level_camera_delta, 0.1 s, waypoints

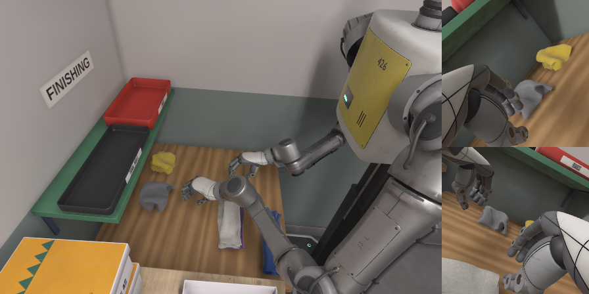R 101 774 685, -39 91 -13, -91 -35 22, 26, tips 15 30 134, 25 72 135, 7 72 135, -11 72 131. L -63 761 571, -34 94 9, 80 33 -50, 26, tips 15 -30 134, 25 -71 135, 6 -72 135, -11 -72 131. Base. Camera 885, 3 66 75, 100 -4 0

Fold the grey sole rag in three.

R500500500500500500501t500499500i500500500m500500500r500500501 L486504519497507500499t500500500i500500500m500499500r500500500 B500500500
